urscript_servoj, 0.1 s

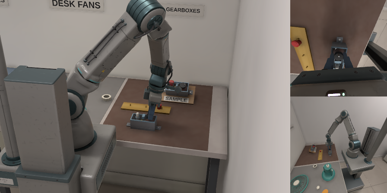R joints 80 38 44 126 -32 37 -112, 344 -235 64, -2 17 -98, -99 -15 -1, 29. Torso joints 526. Base. Camera -931 -413 856, 87 14 -48, 16 -99 0
servoj([1.3928, 0.6629, 0.7599, 2.2029, -0.5532, 0.6409, -1.9591])
rq_move(189)
set_torso([0.526])
set_base([0.000, 0.000, 0.0000])

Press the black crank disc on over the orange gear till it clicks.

rq_move(154)
set_base([0.000, 0.000, -0.0005])
